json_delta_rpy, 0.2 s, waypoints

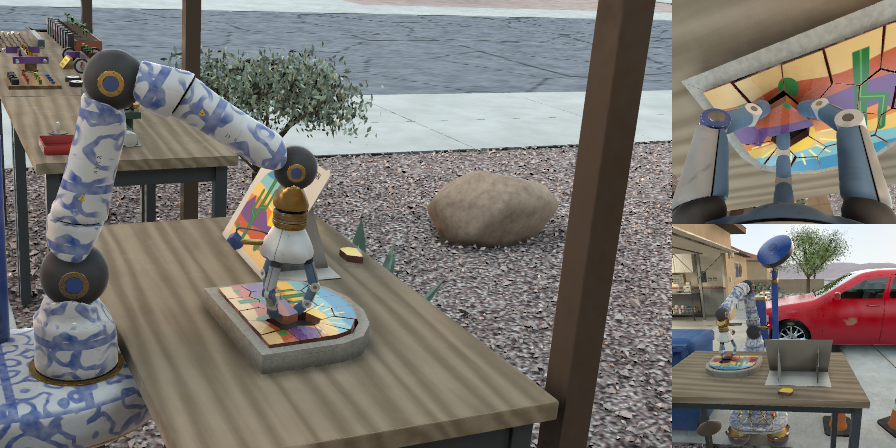R 396 -102 70, -5 3 -100, 74 67 -1, 38, tips 0 -26 146, 23 13 146, -25 13 146. Base. Camera -183 -1535 709, 41 86 -30, 91 -41 6

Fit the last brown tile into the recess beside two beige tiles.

{"arm": {"position": {"x": 0.5, "y": -0.4, "z": -4.7}, "rotation": {"roll": -0.4, "pitch": -0.4, "yaw": 0.7}, "grip": 0.16, "thumb": {"thumb_x": -1.0, "thumb_y": 18.2, "thumb_z": -7.2}, "index": {"index_x": -17.1, "index_y": -10.2, "index_z": -7.9}, "middle": {"middle_x": 21.4, "middle_y": -15.4, "middle_z": -11.1}}, "base": {"forward": 0.0, "left": 0.1, "turn_left": 0.0}}
